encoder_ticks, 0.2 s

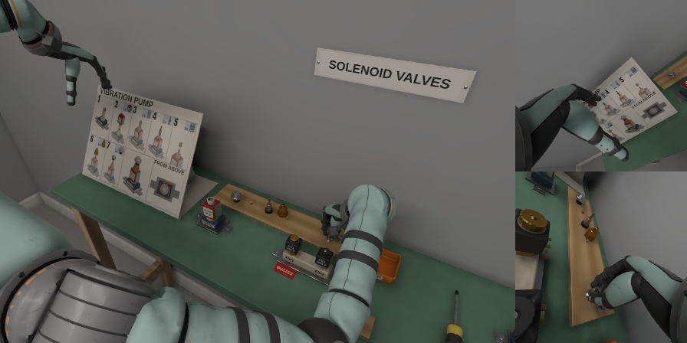R joints 40 50 -6 78 103 -95 -11, 567 -357 36, 0 0 -100, 68 74 0, 7, tips 13 28 105, 20 47 106, 6 49 105. L joints 150 78 -91 128 141 -109 124, 360 153 370, 0 0 -100, -98 -19 0, 81, tips 13 10 103, 18 -89 104, 3 -90 105. Torso joints 233. Base. Camera -1 -476 617, 70 41 -58, 51 -86 1
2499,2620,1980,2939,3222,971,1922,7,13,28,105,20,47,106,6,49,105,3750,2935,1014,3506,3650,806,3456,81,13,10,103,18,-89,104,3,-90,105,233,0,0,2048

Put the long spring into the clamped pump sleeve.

2500,2621,1980,2939,3223,970,1924,0,15,43,99,18,40,103,5,43,102,3750,2936,1014,3506,3651,806,3457,81,13,10,103,18,-89,104,3,-90,105,233,0,0,2048
